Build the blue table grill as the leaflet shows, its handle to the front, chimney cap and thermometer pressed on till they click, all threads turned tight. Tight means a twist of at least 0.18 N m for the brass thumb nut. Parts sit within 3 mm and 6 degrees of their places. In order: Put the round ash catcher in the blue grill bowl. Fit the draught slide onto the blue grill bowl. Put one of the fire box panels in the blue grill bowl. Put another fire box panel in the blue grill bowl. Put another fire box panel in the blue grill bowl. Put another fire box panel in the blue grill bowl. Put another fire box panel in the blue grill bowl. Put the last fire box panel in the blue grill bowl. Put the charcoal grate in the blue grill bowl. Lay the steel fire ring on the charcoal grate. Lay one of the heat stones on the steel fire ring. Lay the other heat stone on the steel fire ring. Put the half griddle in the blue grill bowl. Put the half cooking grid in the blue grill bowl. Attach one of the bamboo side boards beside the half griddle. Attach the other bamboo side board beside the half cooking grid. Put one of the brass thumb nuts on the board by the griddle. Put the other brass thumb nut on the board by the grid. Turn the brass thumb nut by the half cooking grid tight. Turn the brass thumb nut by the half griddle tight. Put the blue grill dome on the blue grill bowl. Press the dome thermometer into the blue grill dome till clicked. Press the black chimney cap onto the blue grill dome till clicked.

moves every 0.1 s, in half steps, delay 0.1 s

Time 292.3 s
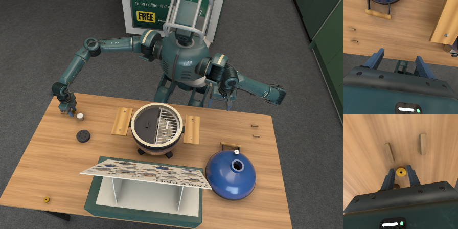C556 R366779435500600500509500600029e399706500 L573722413501600500401501517085e639700421

hold
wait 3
R500494500
R502488501
R502476501
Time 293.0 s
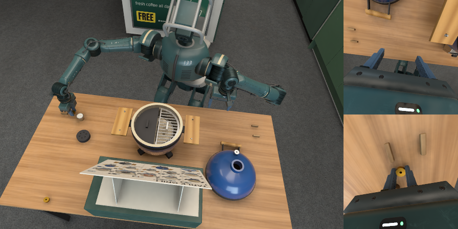C556 R366778435500600500509500600024e399706501 L573722413501600500401501517085e639700421

R504464498500498500500
R518452494500490500500
R535444488500482500500
R560438478502468501500
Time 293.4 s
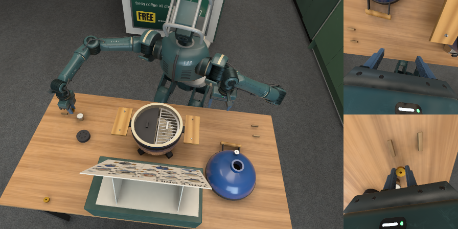C556 R367771434500600500506500600024e398704502 L573722413501600500401501517085e639700421

R583436471502456501500
R595438466500452500500
R600440467501448498500e509470482
R600442467501448498500e511470474
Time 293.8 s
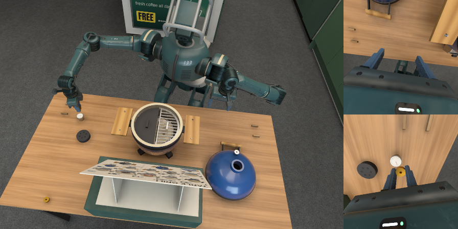C556 R384757428499600500476500597024e399698502 L573722413501600500401501517085e639700421

R601440465500448500500e514470469
R600440467500448500500e517468464
R602438466501446498500
R603440464501446498500
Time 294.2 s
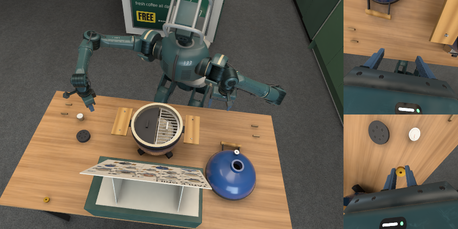C556 R406744420500600500440500580024e402691495 L573722413501600500401501517085e639701421

R602440463500448500500
R601442465500448500500
R601444465500448500500e540466445
R597454467500450500500e544470447
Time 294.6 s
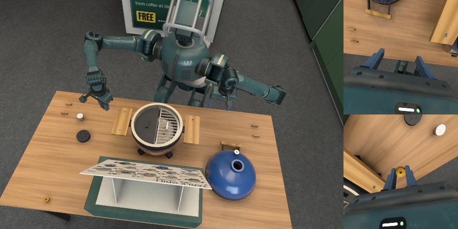C556 R429731412500600501413500549024e409685484 L573722413501600499401501517085e639701421

R591466469500452500500e543480449
R572484473500462500500e535490458
R551504482501474498500e522498471
R527516490499486497500
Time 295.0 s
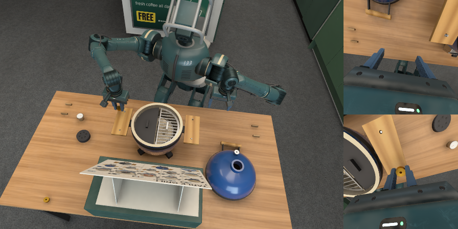C556 R448723405500600501401499516024e418680473 L573721413501600500401501517085e639700421

R507518497
R500512500
R500504500500500500500
R500500500
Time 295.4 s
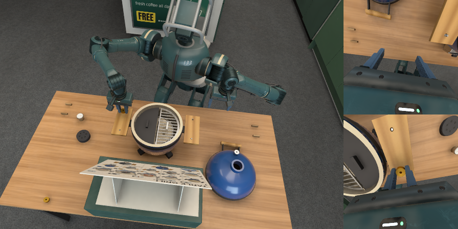C556 R452726404501600500400501510024e419681471 L573722413501600500401501517085e639700421

hold
hold
R499504509
R500508516
R499508521502500501500
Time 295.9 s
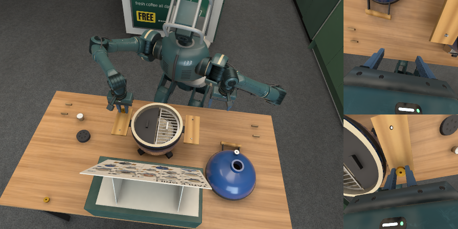C556 R452727405501600500400500510024e418681471 L573722413501600500401501517085e639700421

R500506519
R500504512
hold
hold
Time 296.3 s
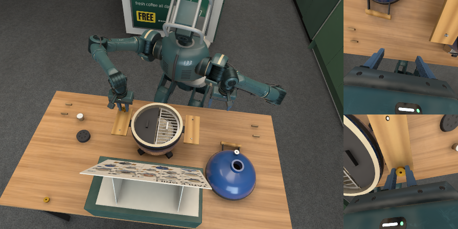C556 R452728409500600501400500510024e416682474 L573722413501600500401501517085e639700421

hold
R501500498
R501502498
R501506498
R500508500
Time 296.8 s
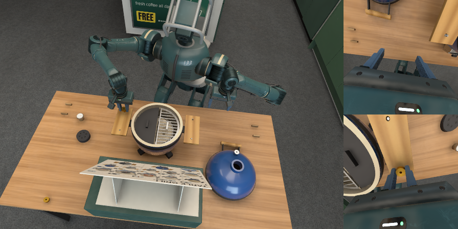C556 R452729408500600501400500510024e416682473 L573722413501600500401501517085e639700421

R500508500
R500508500
R500508500
R500510500
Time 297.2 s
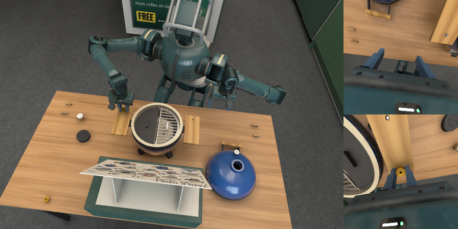C556 R452731408500600501400500510024e416683473 L573722413501600499401501517085e639700421

R500506500
R500504500
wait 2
R500504500499548502500
R500504500500596500500e504484505
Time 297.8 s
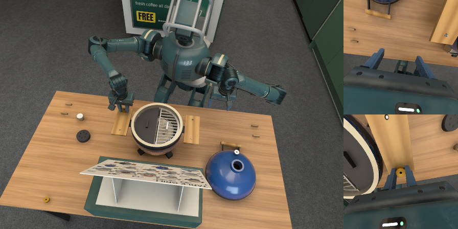C556 R452731408500600501400500510023e416683473 L573722413501600499401501517085e639700421

R501504498500612500500
R501504498500616500500
R503504499500618500500e507482504
R503504499500616500500
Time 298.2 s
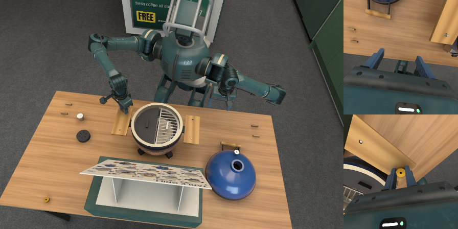C556 R451731408500600501446499584023e417678475 L573721413501600499401501517085e639700421

R504504498500616500500
R504504498500616500500e511478504
R504504498500616500500
R502504497500614500500
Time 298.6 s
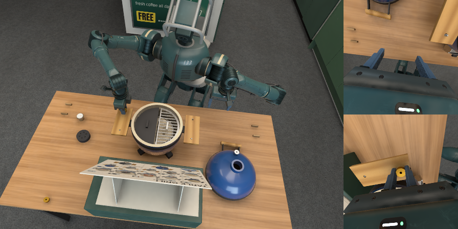C556 R451731409500600501519499598023e418675475 L573721413501600499401501517085e639700421

R503504495500616500500e514478504
R503504495500618500500
R503504495500616500500
R503504495500616500500e517474503
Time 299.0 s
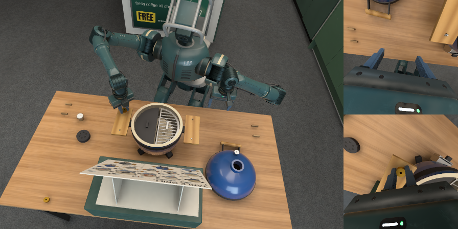C556 R451731409500600501587500549023e421670477 L573721413501600499401501517085e639701421

R501504494500616500500
R501504494499618502500
R501504494499614502500
R501504494499616502500e513486501
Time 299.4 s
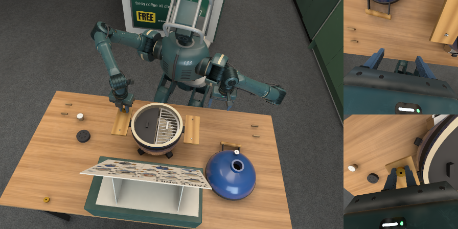C556 R452731409500600501593501464023e425665477 L573721413501600499401501517085e639700421

R499504495499616502500e504496500
R499504495499618502500e503498499
R499504495499616502500e501500498
R498504496499616502500
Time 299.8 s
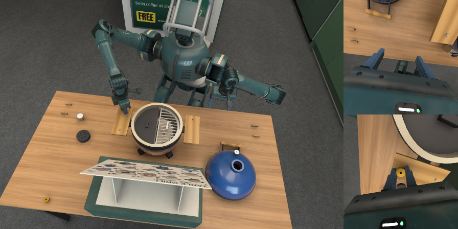C556 R452731409500600501533501406023e426663478 L573721413501600499401501517085e639701421

R498504496499618502500e503498499
R499504497500608500500
R499504497500568500500
R499504497500524500500
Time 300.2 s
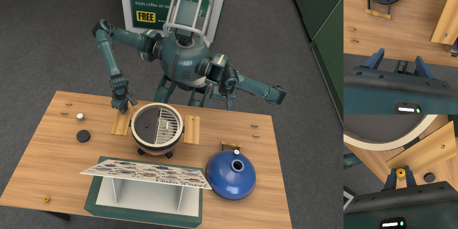C556 R452731408500600501451501413023e427662478 L573722413501600499401501517085e639701421

hold
hold
R500500500
hold
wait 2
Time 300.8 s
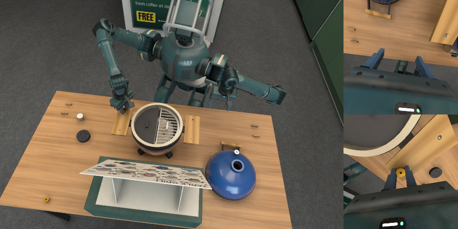C556 R452731408500600501442501419023e428662478 L573722413501600500401501517085e639701421

R500500500500500500515
hold
hold
hold
hold
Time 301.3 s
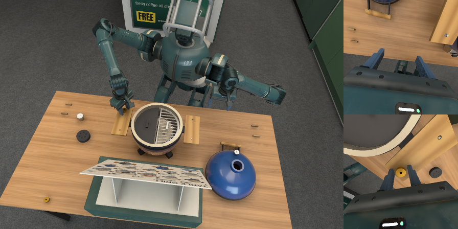C556 R452731408500600501442501419038e428662478 L573721413501600500401501517085e639701421

hold
R498494499
R498486499
R500470500
R502458501500496500500
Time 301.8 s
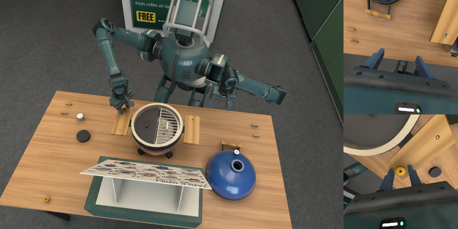C556 R452728408500600501442501419038e428661479 L573722413501600500401501517085e639701421

R499458506500486500500
R496466514500472500500
R494480525500454500500
R492492533499440502500
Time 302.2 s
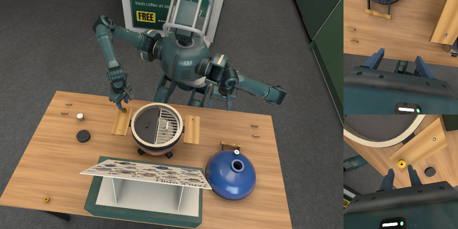C556 R451720411500600501456501410038e427660481 L573722413501600500401501517085e639701421

R490498536499432502500
R490500536502428501500
R492502537502428501500
R491502539500428500500
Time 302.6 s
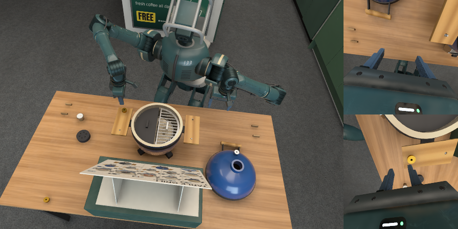C556 R449720419499600501513501401038e419663488 L573722413501600500401501517085e639701421

R491502539500426500500e474514531
R492502537502428501500
R492500537502428501500
R489502538500426500500
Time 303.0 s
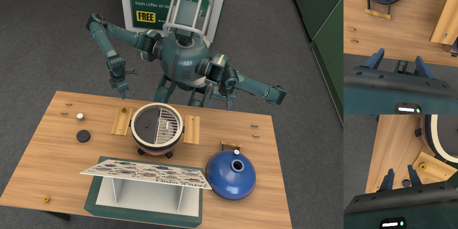C556 R447720427499600500558501419038e415666493 L573722413501600500401501517085e639701421

R489502538500426500500
R492502537500428500500e480518530
R492502537502428501500e481518531
R492502537500426500500e482522529
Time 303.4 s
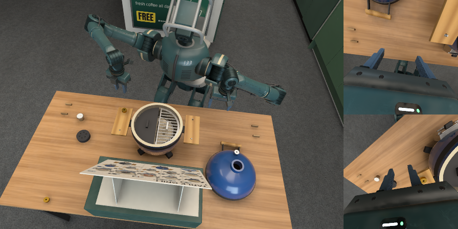C556 R445721435500600500593500462038e410671500 L573721413501600500401501517085e639700421

R491502539500426500500
R491500539502428501500
R492502537502428501500
R492502537500428500500
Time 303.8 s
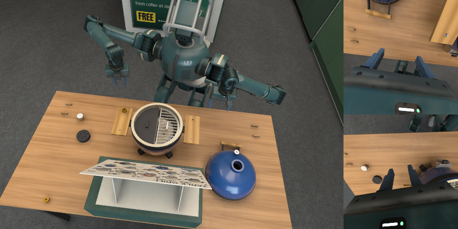C556 R443721444500600500599500517038e405676507 L573722413501600500401501517085e639701421

R491502539500426500500e488520532
R490502536502428501500e490516532
R490502536502428501500
R492502537500426500500
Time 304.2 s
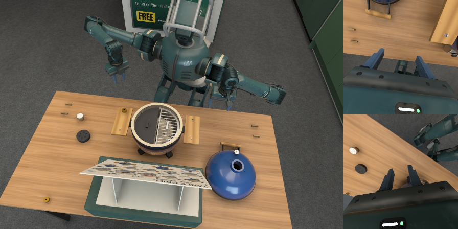C556 R441721452500600500574500567038e403681514 L573722413501600500401501517085e639700421

R491502539500426500500
R491502539502428501500
R492502537502428501500
R492502537502428501500e496518533
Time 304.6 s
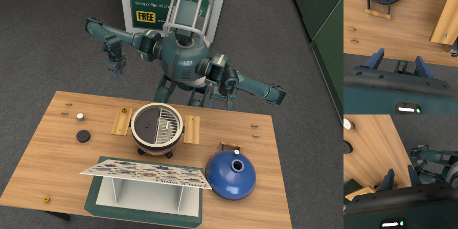C556 R439722461500600500527500596038e400687520 L573722413501600500401501517085e639701421

R492502537502428501500e498518534
R489500538502428501500e499522532
R489500538502426501500e499524532
R492502537500428500500
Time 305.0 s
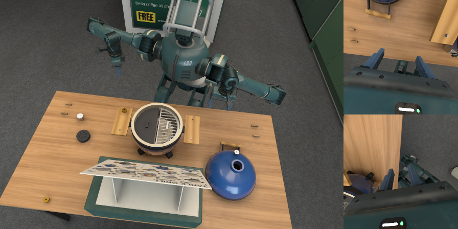C556 R437722469500600500472500596038e400692528 L573722413501600500401501517085e639701421

R493502535500432500500
R493502531501438503500
R494502522501454503500
R496500514502472501500
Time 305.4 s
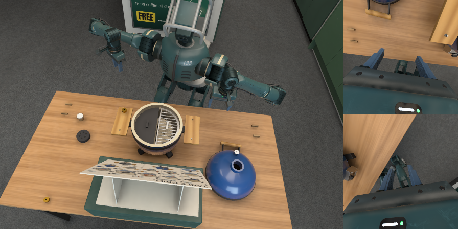C556 R436722476500600500430500571038e400698534 L573722413501600500401501517085e639701421

R499500506501486498500
hold
hold
hold
